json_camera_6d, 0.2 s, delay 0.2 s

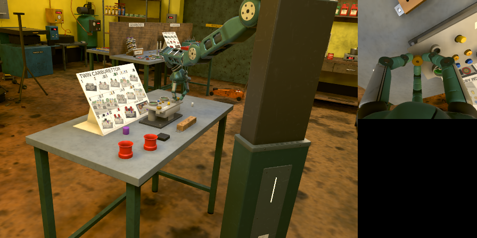R -8 -121 1567, -7 93 35, -100 -4 -8, 24, tips 0 -20 153, 18 10 153, -17 10 153. Base. Camera 545, 7 -94 -35
{"arm": {"position": [-0.008, -0.121, 1.567], "rotation": [0.059, 0.353, -0.934, -0.996, -0.043, -0.079], "gripper": 0.024, "thumb": [0.000, -0.020, 0.153], "index": [0.018, 0.010, 0.153], "middle": [-0.017, 0.010, 0.153]}, "base": [0.000, 0.000, 0.000]}

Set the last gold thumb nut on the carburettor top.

{"arm": {"position": [-0.007, -0.120, 1.566], "rotation": [0.768, 0.274, -0.579, -0.637, 0.225, -0.738], "gripper": 0.031, "thumb": [0.000, -0.023, 0.152], "index": [0.020, 0.011, 0.152], "middle": [-0.021, 0.012, 0.152]}, "base": [0.000, 0.000, 0.000]}
